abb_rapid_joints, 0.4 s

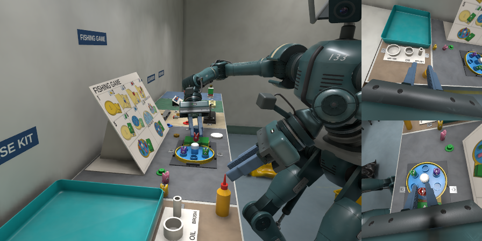R joints 76 59 -85 105 -72 53 -40, 467 -155 74, 12 63 -77, 97 -23 -4, 19. L joints 114 65 -124 114 -106 30 28, 535 224 138, 62 -39 -68, -53 -85 0, 26. Torso joints 310. Base. Camera 770 595 374, -29 -91 -30, -95 30 1
T_ROB_R: MoveAbsJ [76.4,59.4,-85.5,105.1,-72.4,53.2,-39.6], vmax, fine, tool0;
T_ROB_R: g_MoveTo 19.5;
T_ROB_L: MoveAbsJ [114.2,64.5,-123.8,114.5,-106.3,30.4,27.9], vmax, fine, tool0;
T_ROB_L: g_MoveTo 26.2;
Set_torso [310.4];
Set_base [0.0,0.0,0.0];

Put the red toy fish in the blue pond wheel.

T_ROB_R: MoveAbsJ [75.1,59.2,-85.9,104.8,-73.3,52.0,-40.3], vmax, fine, tool0;
T_ROB_R: g_MoveTo 10.9;
